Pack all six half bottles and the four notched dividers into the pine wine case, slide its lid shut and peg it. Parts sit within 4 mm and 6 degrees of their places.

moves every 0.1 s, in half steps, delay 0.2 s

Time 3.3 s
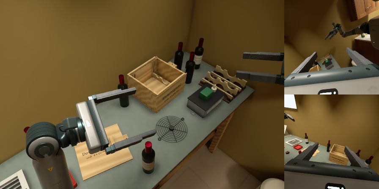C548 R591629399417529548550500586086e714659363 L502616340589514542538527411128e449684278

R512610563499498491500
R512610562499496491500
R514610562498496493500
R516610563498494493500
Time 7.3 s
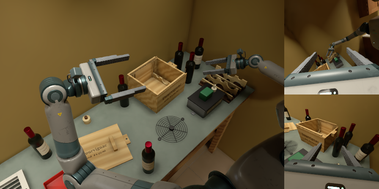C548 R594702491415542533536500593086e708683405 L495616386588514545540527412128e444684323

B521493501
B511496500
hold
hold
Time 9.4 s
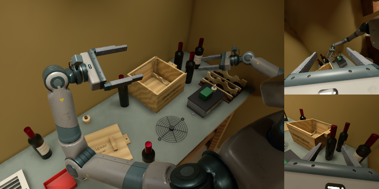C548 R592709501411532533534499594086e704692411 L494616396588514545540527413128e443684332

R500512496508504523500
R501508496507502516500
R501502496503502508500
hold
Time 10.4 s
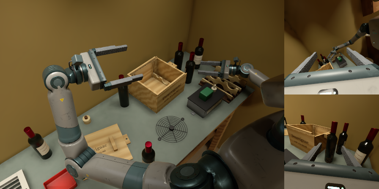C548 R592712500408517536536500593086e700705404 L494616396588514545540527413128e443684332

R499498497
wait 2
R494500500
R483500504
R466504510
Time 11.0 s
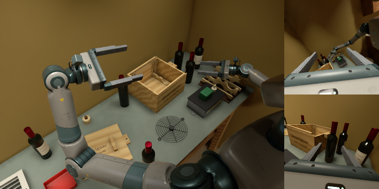C548 R592713500408517536536500593086e700705405 L494616396588514545540527413128e443684332

R452506518
R441508520
R436510520
R445508520
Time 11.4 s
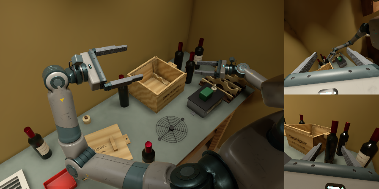C548 R584714503408517535536500593086e694706408 L494616396588514545540527413128e443684332

R456506515
R470502510
R481502505
hold
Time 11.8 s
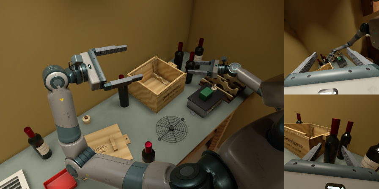C548 R576716506408517535536500593086e687708412 L494616396588514545540527413128e443684332

hold
hold
R501498496500500500460
R501496496500500500460
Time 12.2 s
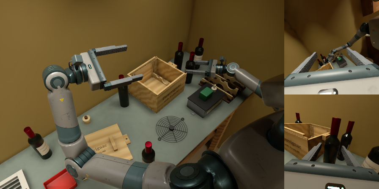C548 R575716507408517536536500593085e686708413 L494616396588514545540527413128e443684332

R501498498500500500460
R501498498500500500490
R501498498500500500490
R501498498500500500490
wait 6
R503498499
hold
hold
R503492499
R503484499
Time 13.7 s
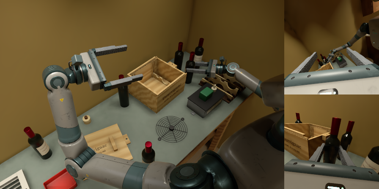C548 R575716507408517535536500593058e686708413 L494616396588514545540527413128e443684332

R506470502497500501500
R508452507491502501500
R512440513483502500500
R516434519475504499500
R519438524468506499500
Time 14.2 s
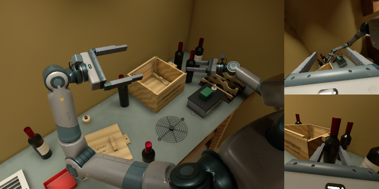C548 R576712508408519535536503593058e688703415 L494616396588514545540527413128e443684332

R519438529462508498500
R519442529460510498500
R516444525458512497500
R512446520456512496500
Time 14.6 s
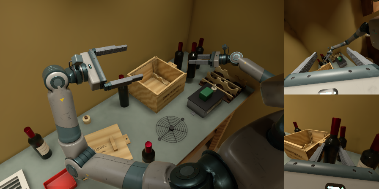C548 R579701513410528533540524588058e691691423 L494616396588514545540527413128e443684332

R506448517456514496500
R501448513458516497500
R496452509459518495500
R490454505459520495500
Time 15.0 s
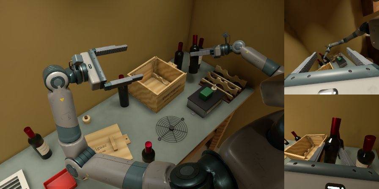C548 R580693517413539531547544576058e690680429 L494616396588514545540527413128e443684332

R483456500459520495500
R476460495459520495500
R471464491459522495500
R466466489459522495500
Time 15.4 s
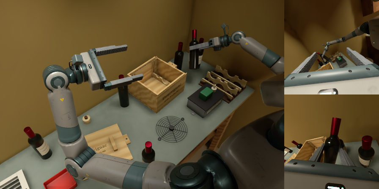C548 R578688518418548530556557560058e687672434 L494616396588514545540527413128e443684332

R461470485462524494500
R455474483462524494500
R450478479464526493500
R443482476464528493500
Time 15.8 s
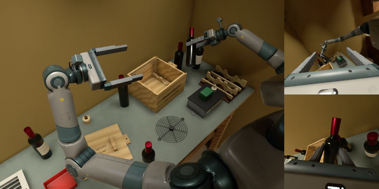C548 R572683516424559528565566537058e681666439 L494616396588514545540527413128e443684332

R440488473464528493500
R432492470464528493500
R429496468466530493500
R423500466467530492500
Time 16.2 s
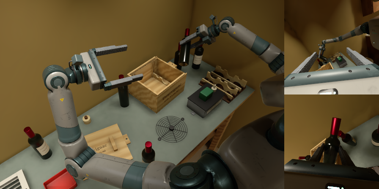C548 R562681513432568527572568512058e670661444 L494616396588514545540527413128e443684332

R419504465467532492500
R416510463467532492500
R410516461469534492500
R406522460471534493500
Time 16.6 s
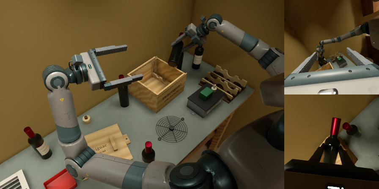C548 R549683508440576524576564485058e655657448 L494616396588514545540527413128e443684332

R402524460471534491500
R400530459471534491500
R399534461471534491500
R405534463475532493500
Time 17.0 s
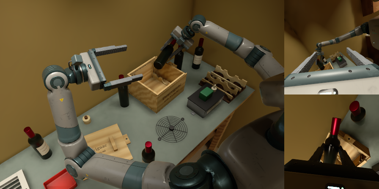C548 R533688502449584521573555460058e636656449 L494616396588514545540527413128e443684332

R416532468479528494500
R437524476484522496500
R460514482490514498500
R483502489
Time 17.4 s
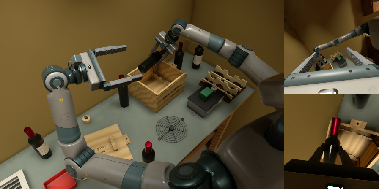C548 R516695497458589518567543439058e617655447 L493616396588514545540527413128e443684332

R496496494
hold
hold
R503494497499502502500
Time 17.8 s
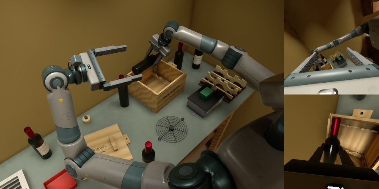C548 R512697495460590517564541435058e614654446 L494616396588514545540527413128e443684332

hold
hold
hold
R505500498
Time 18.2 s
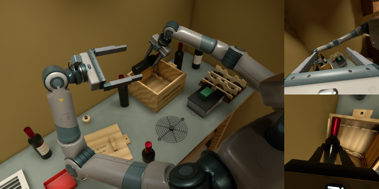C548 R512697495460590517564541435058e614655446 L493616396588514545540527413128e443684332

R505510498
R504528500
R504548500499500504500
R504570500
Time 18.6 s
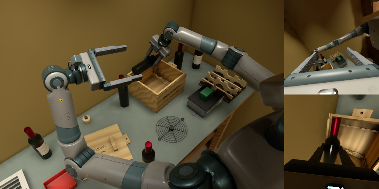C548 R512700495460590517564541435058e614656446 L493616396588514545540527413128e443684332

R505586498
R505594498
R503596497
R503594497
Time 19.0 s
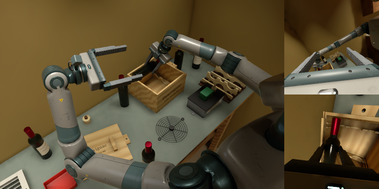C548 R512716496459590517563541434058e615664445 L494616396588514545540527413128e443684332

R503592497
R503582497
R504572495
R503552497
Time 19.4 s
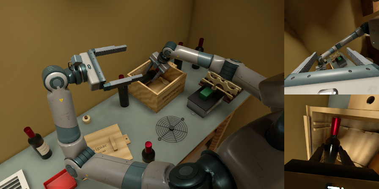C548 R512731496459590517563541434058e614672442 L493616396588514545540527413128e443684332

R504536495
R503518497
R503510497
hold
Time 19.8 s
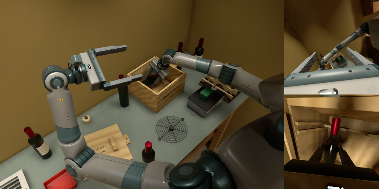C548 R512739496459590517563541434058e614677441 L493616396588514545540527413128e443684332

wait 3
R503492497
hold
R506490496
hold
hold
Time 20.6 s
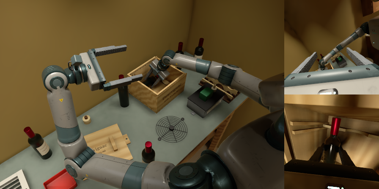C548 R512740496459590517563541434058e614677440 L493616396588514545540527413128e443684332

R503492497
hold
hold
R503494497500500500510
R503492497500500500505
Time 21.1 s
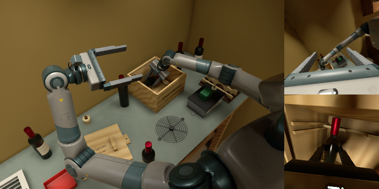C548 R512740496459590517563541435058e614677440 L493616396588514545540527413128e443684332

R506492496
R508492495
R509480493
R512464490
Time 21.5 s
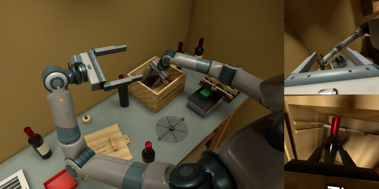C548 R512739495459590517563541435063e614676441 L494616395588514545540527413128e443684332

R513442488
R513422488
R510402491
R507388494
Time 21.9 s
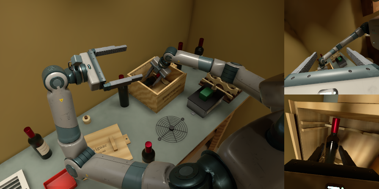C548 R514731494459590517563541435063e618674443 L494616396588514545540527413128e443684332

R510380497500498500500
R515380501502496501500
R530386505506490502500
R545398511509482504500
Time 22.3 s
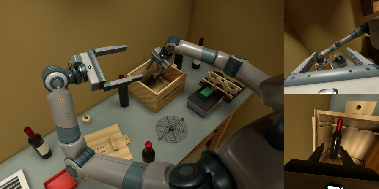C548 R515711493459589517564542435063e620664446 L493616396588514545540527413128e443684332

R566416519515474506500
R578432526519468505500
R587446529523466507500
R589456530525464507523
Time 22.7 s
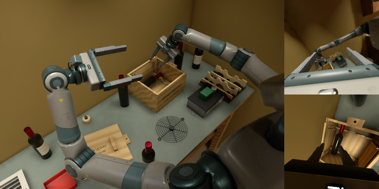C548 R526695497453586519571549450063e630658448 L494616396588514545540527413128e443684332

R587468529527466508500
R585476529527466508500
R583484530529466509500
R581490529529468509500
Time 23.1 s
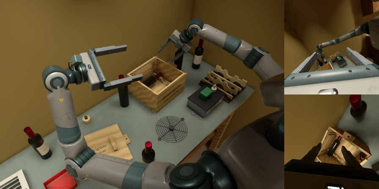C548 R539690502446582522576558471086e647659448 L494616396588514545540527413128e443684332

R578498530531468508500
R575504529531470508500
R573514528534470507500
R569520527535472505500
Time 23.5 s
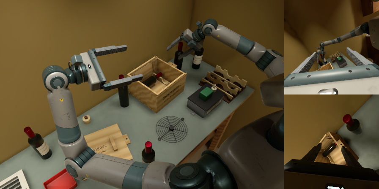C548 R552689507438575525577564497086e663662446 L494616396588514545540527413128e443684332

R563524526537474504500
R559528525537474504500
R553534523538476502500
R551538524540478502500
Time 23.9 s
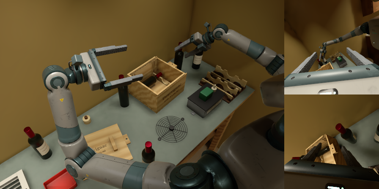C548 R563693512432567529573564523086e675667441 L494616396588514545540527413128e443684332

R545540522540480501500
R540544520543482499500
R533546519544484498500
R530546518545484496500
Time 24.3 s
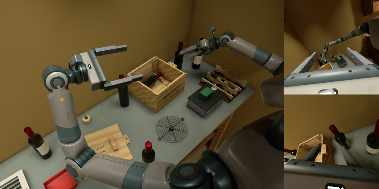C548 R572702517427558536568554549086e683672436 L494616396588514545540527413128e443684332

R523546518543486495500
R520546516543488493500
R512548513545492494500
R509546510545494494500
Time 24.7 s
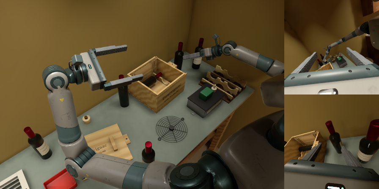C548 R576710520426550544565537567086e687678432 L494616396588514545540527413128e443684332

R503544508546494492500
R502540507544496491500
R498536506540496492500
R495530502535498492500
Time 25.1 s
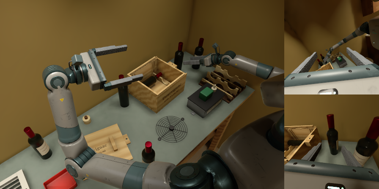C548 R577717522426542553564518575086e689684428 L494616396588514545540527413128e443684332

R496520500527498496500
R496512499519500496500
R498506499
hold
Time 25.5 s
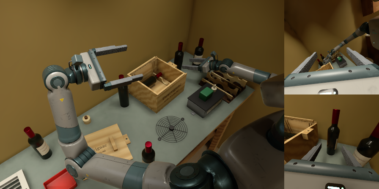C548 R576722523427535559563502578086e688690425 L494616396588514545540527413128e443684332

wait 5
R499498497
hold
hold
R497500501
R492502505
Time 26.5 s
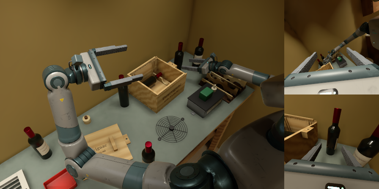C548 R575722523427534559563501577086e687691425 L494616396588514545540527413128e443684332

R482506514
R474510522e463492524
R464514531
R457516535
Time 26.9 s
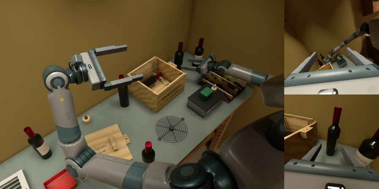C548 R573724525427534559563501578086e684691427 L494616396588514545540527413128e443684332

R456518537
R459516534
R468512526
R476508519
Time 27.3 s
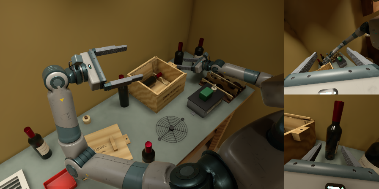C548 R565727532427534559563501578086e675689432 L494616396588514545540527413128e443684332

R485506511
R490502505
hold
hold
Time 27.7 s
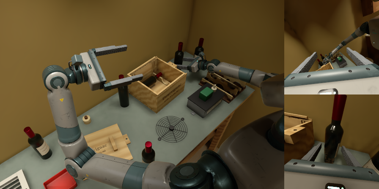C548 R562729535427534559563501578086e670688434 L494616396588514545540527413128e443684332

hold
R501496496502500501460
R500496496502500501460
R501498496500500500460
R501498498500500500460
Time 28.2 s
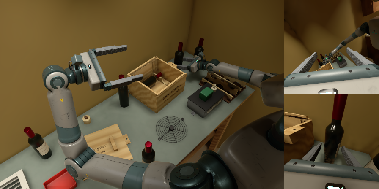C548 R562729535427534559563500578058e669688434 L494616396588514545540527413128e443684332

R501498498500500500490
R501498498500500500490
R501498498500500500490
hold
